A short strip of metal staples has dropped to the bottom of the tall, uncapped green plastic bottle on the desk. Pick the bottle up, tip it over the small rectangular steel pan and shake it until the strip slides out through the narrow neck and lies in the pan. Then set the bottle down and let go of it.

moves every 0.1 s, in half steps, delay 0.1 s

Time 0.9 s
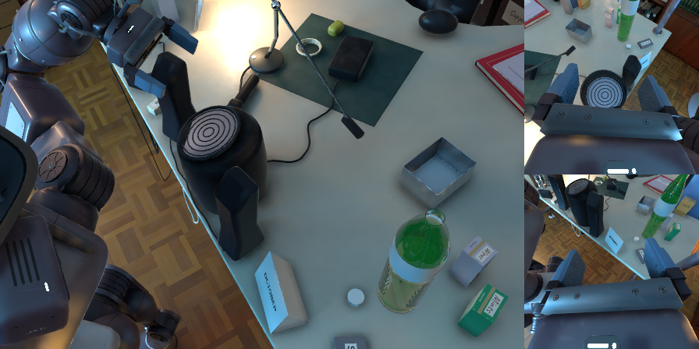C556 R457651270534530589593477472094e443715191 L460643398576549457447509416094e358668445

L604516447498522518500
L605520449498522516500
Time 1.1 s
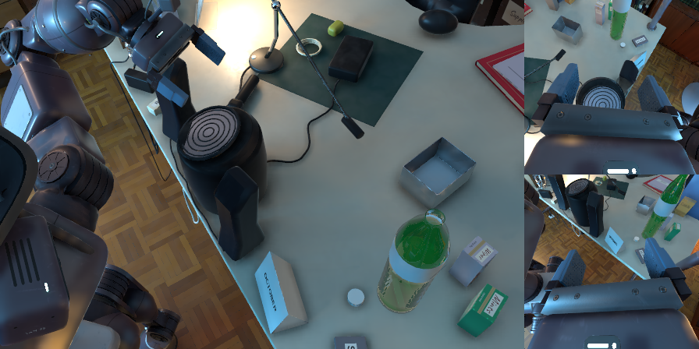C556 R457651270534530589593477472094e443715191 L470644392569554451440504420094e370659451

L605522449497522514500
L603524451494522513500
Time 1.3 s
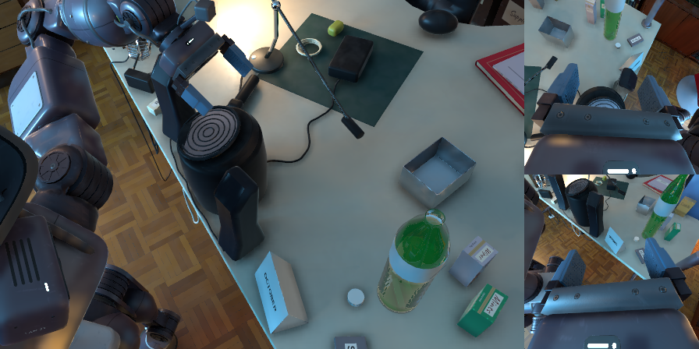C556 R457651270534530589593477472094e443715191 L481647387562557445434500425094e383653454

L604528453494520511500
L605530455493520509500
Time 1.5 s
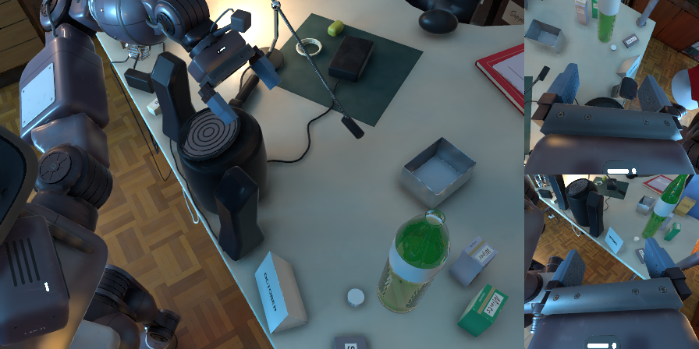C556 R457651270534530589593477472094e443715191 L491649382555558440428495431094e397650456

L603534456490520506500
L603536456489520504500
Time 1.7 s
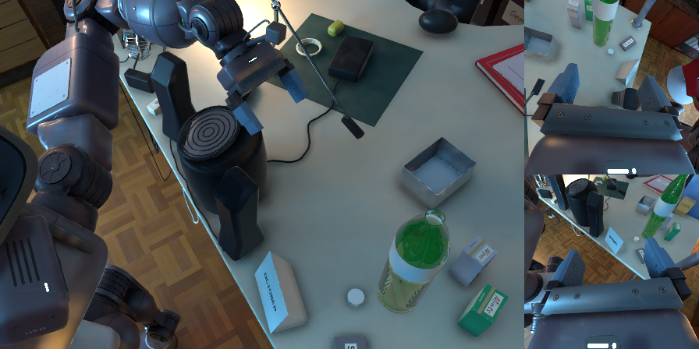C556 R457651270534530589593477472094e443715191 L502653377548558434424491436094e410649456

L601538456488520502500
L601540456487520501500e607500478
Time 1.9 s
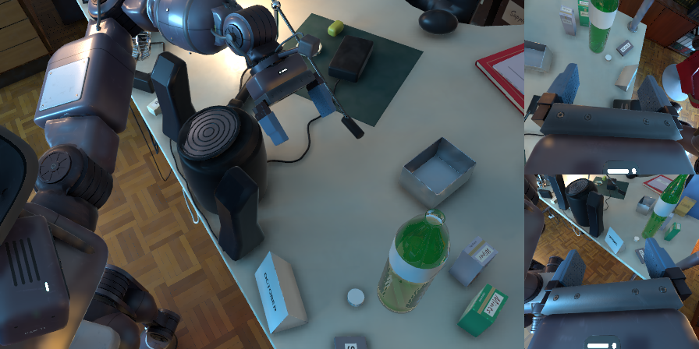C556 R457651270534530589593477472094e443715191 L514658372541555427418486444094e422649455

L599544457483520496500e601500472
L597548456482520492500
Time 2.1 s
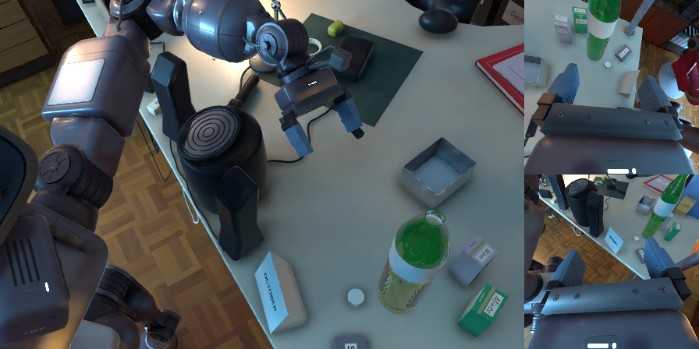C556 R457651270534530589593477472094e443715191 L522661368537551422415484449094e433649452

L591552454480520488500
L588554451478520483500
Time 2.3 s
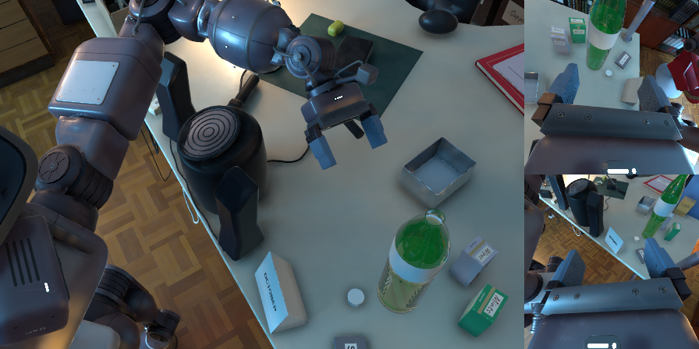C556 R457651270534530589593477472094e443715191 L531667363532545417411484457094e442650448

L576554451476520477500
L562550455477520475500
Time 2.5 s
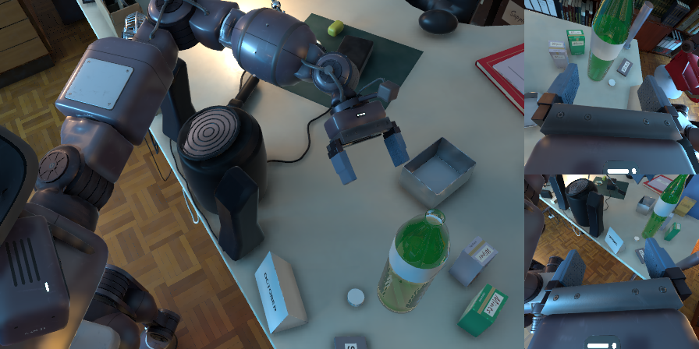C556 R457651270534530589593477472094e443715191 L539672358529535411407487465094e451650444

L547542460481516473500
L530532467484512476500
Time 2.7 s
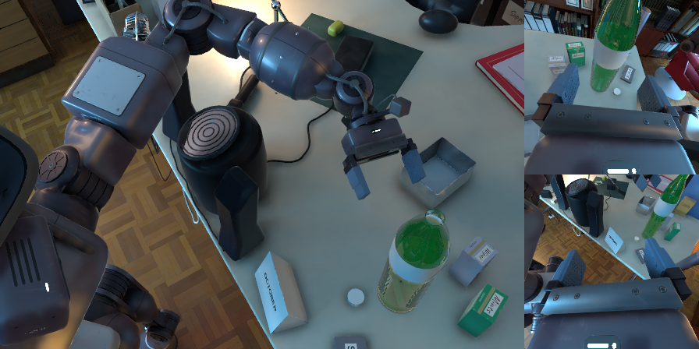C556 R457651270534530589593477472094e443715191 L545678353525525406404495473094e458650440

L515522479489506483500
L507510491494502490500
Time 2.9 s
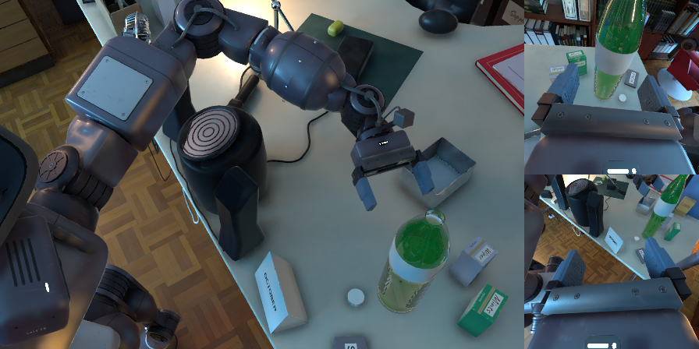C556 R457651270534530589593477472094e443715191 L546680351524521405403499475094e461650437

L502502499499500496500
hold
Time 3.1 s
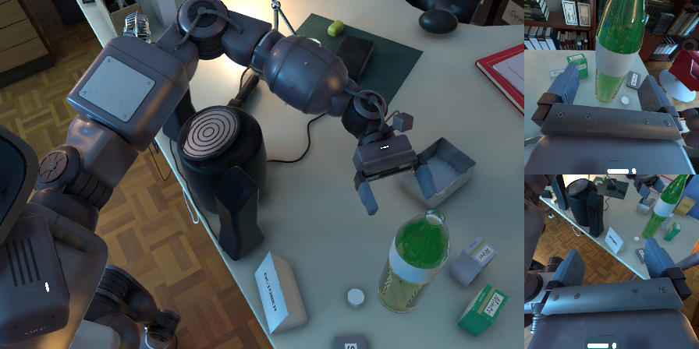C556 R457651270534530589593477472094e443715191 L546680351525520405403500475094e462650437

hold
L501516480
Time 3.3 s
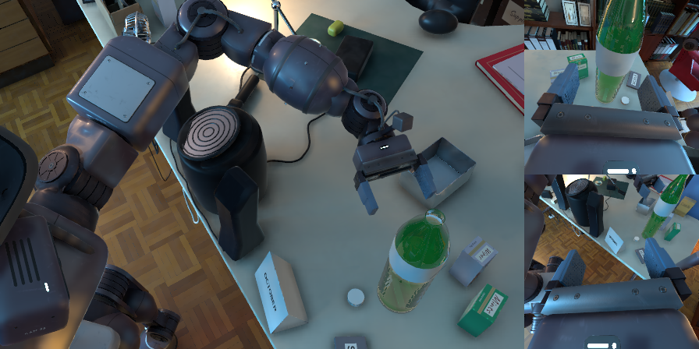C556 R457651270534530589593477472094e443715191 L546680351525520405403500475094e461650437

L501534459
L507548431
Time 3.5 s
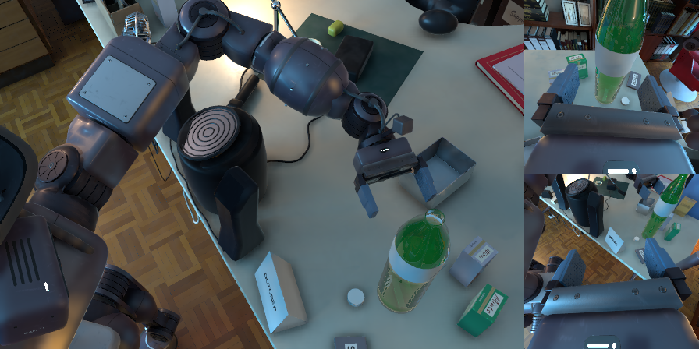C556 R457651270534530589593477472094e443715191 L546683347525520405403500475094e464649435

L511546418
L514534420e547506454
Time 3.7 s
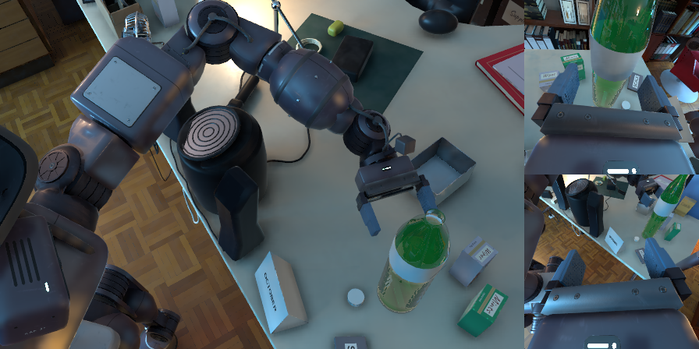C556 R457651270534530589593477472094e443715191 L548688339525520405403500475094e469649430

L514518437e539510461
L512506454
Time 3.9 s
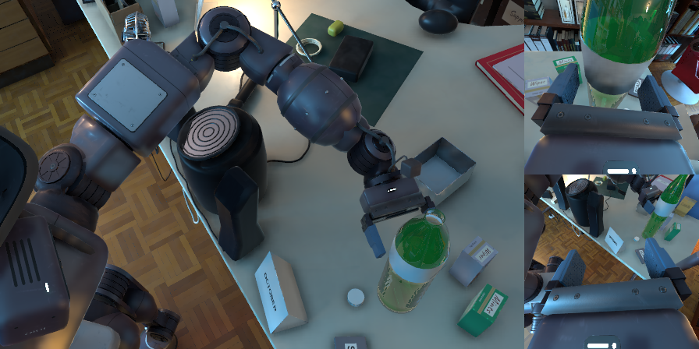C556 R457651270534530589593477472094e443715191 L549690332525520405403500475094e473650426

L508500465
L505500481
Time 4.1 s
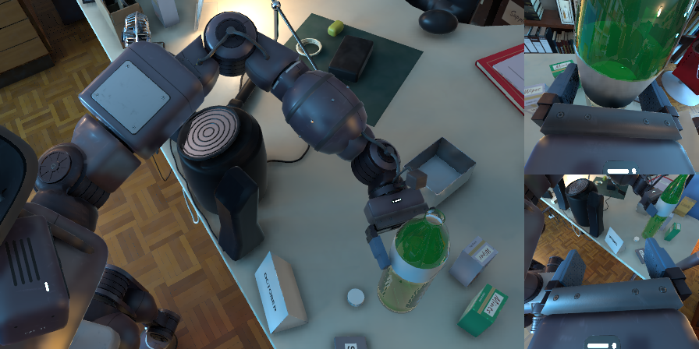C556 R457651270534530589593477472094e443715191 L550690328525520405403500475094e475650424

hold
hold
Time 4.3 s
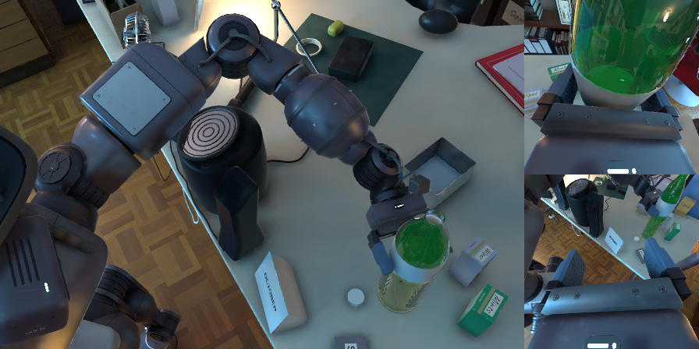C556 R457651270534530589593477472094e443715191 L550691327525520405403500475094e476651423

L498500501500502500496
hold
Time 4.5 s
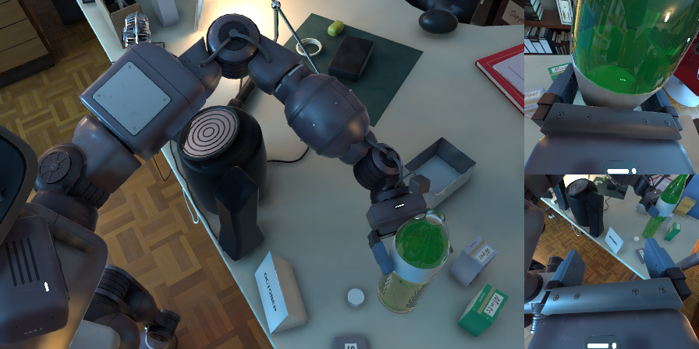C556 R457651270534530589593477472094e443715191 L550690327524520405403500475094e476651423

L500500500500500500500
L500500500500498500496
